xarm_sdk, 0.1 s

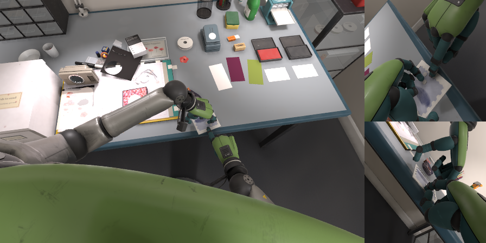R 352 -72 -21, 50 2 -87, 71 57 42, 0, tips 32 78 94, 29 110 121, 6 40 64, -10 38 59, -22 37 55. L 406 15 7, -1 8 -100, -27 96 8, 41, tips 15 -9 117, 15 -86 119, 6 -44 74, -10 -41 66, -21 -39 59. Camera 107 14 681, 39 9 -92, 23 -97 0
right.set_servo_cartesian([351.8, -72.2, -21.1, 154.4, 15.7, 121.2])
right.set_gripper_position(0)
right.move_thumb(32.4, 78.3, 94.2)
right.move_index(29.0, 109.8, 121.5)
right.move_middle(5.7, 40.2, 63.6)
right.move_ring(-10.0, 37.9, 59.0)
right.move_little(-22.3, 37.4, 55.0)
left.set_servo_cartesian([405.8, 14.8, 7.1, 175.6, 0.6, -164.5])
left.set_gripper_position(364)
left.move_thumb(14.9, -8.7, 117.2)
left.move_index(15.0, -86.0, 118.5)
left.move_middle(6.0, -43.8, 74.1)
left.move_ring(-9.9, -40.7, 66.1)
left.move_little(-21.3, -38.8, 59.5)

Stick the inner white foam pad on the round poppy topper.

right.set_servo_cartesian([350.6, -73.8, -28.4, 156.2, 16.3, 121.7])
right.move_thumb(32.3, 78.2, 94.1)
right.move_index(30.5, 95.4, 125.5)
right.move_middle(5.7, 40.2, 63.5)
right.move_ring(-10.0, 38.0, 59.0)
right.move_little(-21.7, 37.7, 55.7)
left.set_servo_cartesian([407.7, 11.2, 25.1, 175.6, 0.6, -164.5])
left.set_gripper_position(236)
left.move_thumb(15.9, -19.7, 106.2)
left.move_index(16.0, -74.0, 107.5)
left.move_middle(5.7, -43.0, 74.7)
left.move_ring(-10.0, -40.9, 66.1)
left.move_little(-20.6, -38.6, 59.4)
